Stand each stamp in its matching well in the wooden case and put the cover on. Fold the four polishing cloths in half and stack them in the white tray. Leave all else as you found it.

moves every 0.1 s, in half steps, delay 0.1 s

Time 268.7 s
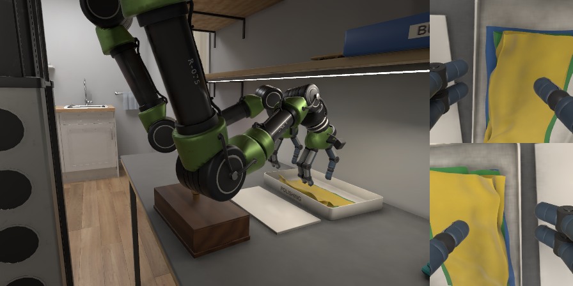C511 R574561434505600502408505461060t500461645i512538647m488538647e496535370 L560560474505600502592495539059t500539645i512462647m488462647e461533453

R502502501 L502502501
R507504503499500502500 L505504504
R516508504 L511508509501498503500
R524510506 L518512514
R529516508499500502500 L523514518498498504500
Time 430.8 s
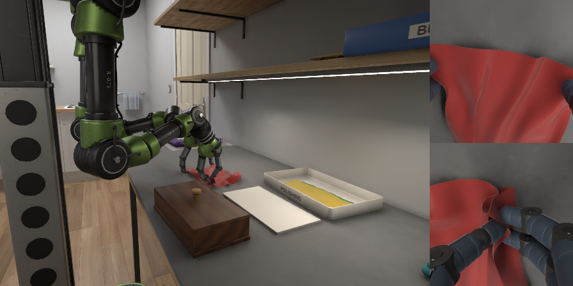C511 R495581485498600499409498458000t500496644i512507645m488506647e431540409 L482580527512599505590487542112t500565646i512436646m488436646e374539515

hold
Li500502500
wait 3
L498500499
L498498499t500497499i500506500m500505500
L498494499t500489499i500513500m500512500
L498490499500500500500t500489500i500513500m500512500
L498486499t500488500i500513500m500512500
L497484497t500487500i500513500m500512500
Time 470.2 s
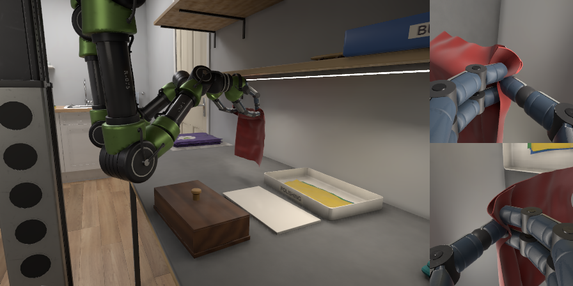C511 R533517492568567530440575472000t500497644i512507646m488506647e444540411 L516518531567567532561426528000t500507644i512496646m488496646e395540505

B500536499
B500526500
B500514500
hold
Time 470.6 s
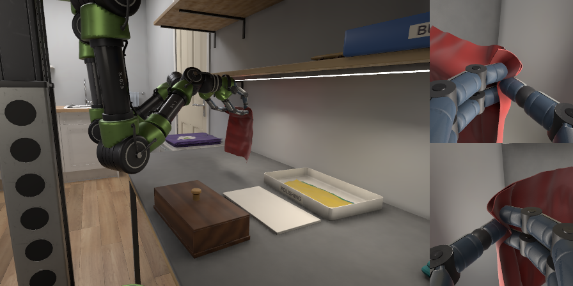C511 R527518504568567530439574472000t500497644i512507646m488506647e439540421 L510518543567567532561426528000t500507644i512496646m488496646e390540515

hold
hold
hold
hold
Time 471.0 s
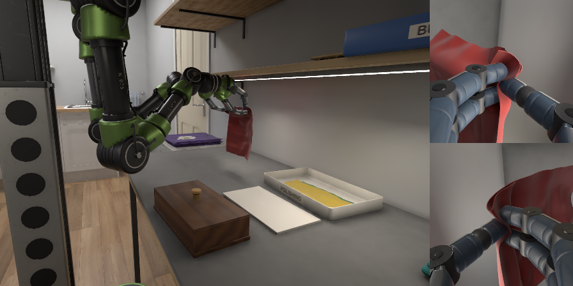C511 R527518503568567530439574472000t500497644i512507646m488506647e439540421 L511518542567567532561426528000t500507644i512496646m488496646e390540515

hold
hold
hold
hold
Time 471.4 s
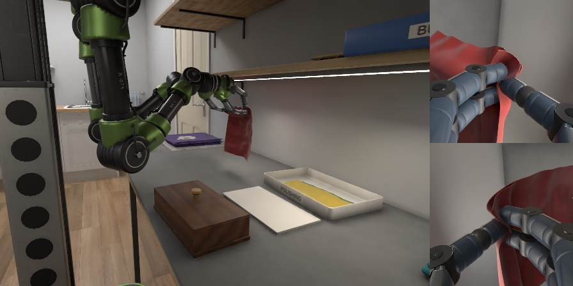C511 R527517504568567530439574472000t500497644i512507646m488506647e439540421 L510518543567567532561426528000t500507644i512496646m488496646e390540515

hold
hold
hold
hold
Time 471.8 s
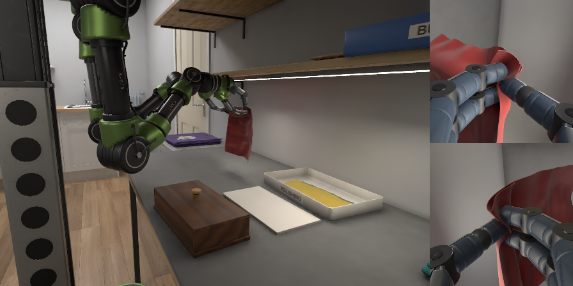C511 R527518504568567530439574472000t500497644i512507646m488506647e439540421 L510518543567567532561426528000t500507644i512496646m488496646e390540515

hold
hold
hold
hold
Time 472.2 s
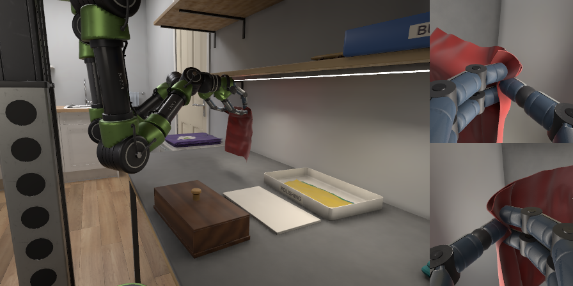C511 R527518504568567530439574472000t500497644i512507646m488506647e439540421 L510518543567567532561426528000t500507644i512496646m488496646e390540515

hold
R504502502 L504502502
R510506502 L509506504
R521512507499500502500 L520512509499500502500
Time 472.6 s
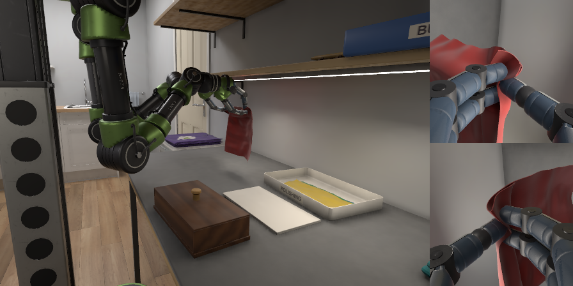C511 R527518504568567530439574472000t500497644i512507646m488506647e439540421 L511518543567567532561426528000t500507644i512496646m488496646e390540515

R530516511499498502500 L528518510
R539520515 L536522513
R543522516499498502500 L541526515499498502500
R546524515501498503500 L543526516497498501500
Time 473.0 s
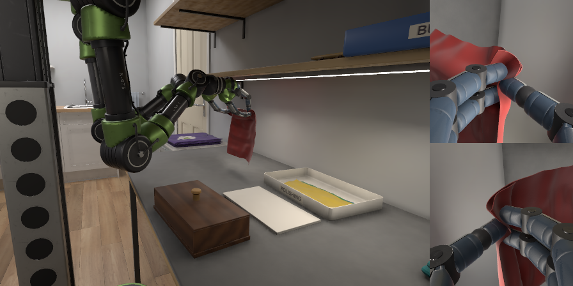C511 R533521506567568531439574471000t500497644i512507646m488506647e442540424 L516522545566568532562426528000t500507644i512496646m488496646e394540515

R546526515500498504500 L543528516
R546528515 L539530515497500503500
R543532516498498504500 L535536515498500506500
R538536514498498504500 L531538513498500506500
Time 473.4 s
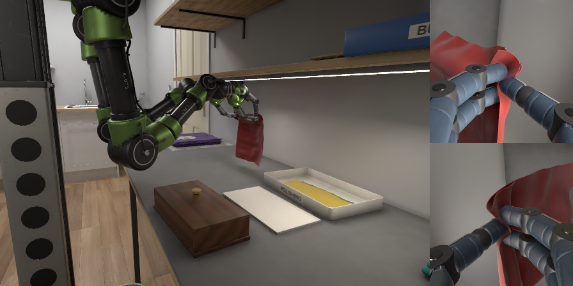C511 R541525509565569531438572471000t500497644i512507646m488506647e445539427 L523527548565569531562428530000t500507644i512496646m488496646e400539516

R531540513497500507500 L528544512497500507500
R527544509497500507500 L520548509497500507500
R520546509496500509500 L513548505496500509500
R504546502496500509500 L494542498496500509500
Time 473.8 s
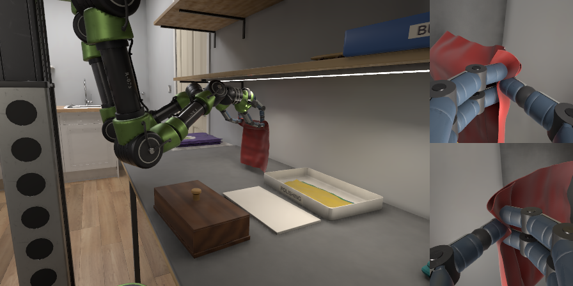C511 R546532511563572530435569469000t500497644i512507646m488506647e448539429 L528534550562572530565431531000t500507644i512496646m488496646e402539517

R487542495493500510500 L476534490493500510500
R469534485493500510500 L460528481493500510500
R459528478493500510500 L453522478495500511500
R452522475495500511500 L452520475495500511500
